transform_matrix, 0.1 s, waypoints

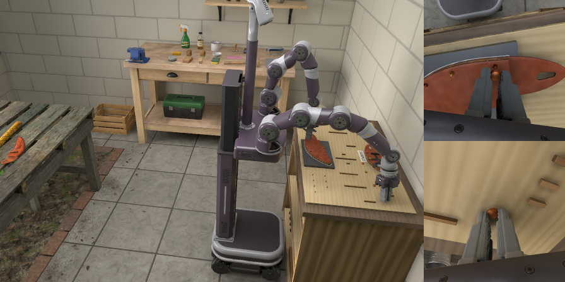R 605 -322 27, 10 -17 -98, 87 50 1, 13. L 291 115 71, 0 0 -100, 34 94 0, 13. Base. Camera -7 -1654 1097, -12 84 -53, 99 15 1
right matrix: -0.489 0.866 0.102 0.605 0.850 0.500 -0.165 -0.322 -0.194 0.006 -0.981 0.027; gripper: 0.013
left matrix: -0.939 0.343 0.000 0.291 0.343 0.939 0.003 0.115 0.001 0.003 -1.000 0.071; gripper: 0.013
base: 0.000 0.000 0.000

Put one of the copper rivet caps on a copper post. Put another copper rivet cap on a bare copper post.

right matrix: -0.482 0.871 0.101 0.605 0.855 0.492 -0.164 -0.323 -0.193 0.007 -0.981 0.026; gripper: 0.000
left matrix: -0.936 0.351 0.003 0.291 0.351 0.936 0.002 0.115 -0.002 0.003 -1.000 0.060; gripper: 0.000
